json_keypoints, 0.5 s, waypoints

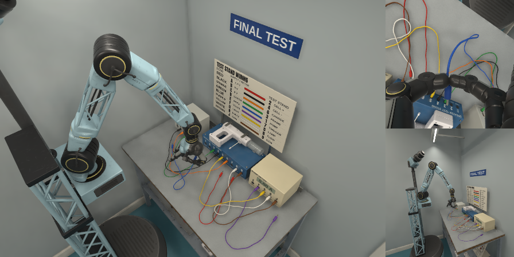R 499 -223 243, 1 1 -100, -43 90 1, 0, tips 0 -12 158, 30 115 166, 0 8 161, -30 118 163. Camera -34 -911 1326, 45 56 -69, 76 -65 -4
{"arm": {"points": [498.2, -224.9, 363.3, 503.6, -232.2, 243.3, 495.0, -214.2, 243.4], "thumb": [0.0, -12.4, 158.2], "index": [30.3, 114.5, 165.6], "middle": [0.0, 7.6, 160.5], "ring": [-30.3, 117.6, 162.8]}}

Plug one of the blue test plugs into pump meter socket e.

{"arm": {"points": [509.5, -365.0, 404.9, 513.2, -374.0, 284.9, 508.5, -354.5, 285.0], "thumb": [0.0, -4.5, 153.2], "index": [30.3, 114.3, 166.0], "middle": [0.0, -5.2, 152.6], "ring": [-30.3, 117.0, 163.5]}}
